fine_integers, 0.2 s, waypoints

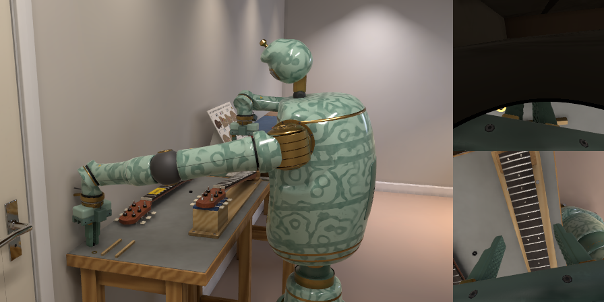R 339 -470 162, 0 0 -100, -100 1 0, 70. L 651 216 14, 7 -2 -100, -33 -94 -1, 12. Base. Camera -90 1447 606, 25 -94 -22, -97 -26 1
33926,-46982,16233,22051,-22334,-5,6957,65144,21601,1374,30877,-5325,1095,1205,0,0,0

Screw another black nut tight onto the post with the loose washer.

33919,-46969,16244,22051,-22334,-5,6957,65092,21561,1719,30879,-5326,1089,0,0,5,1
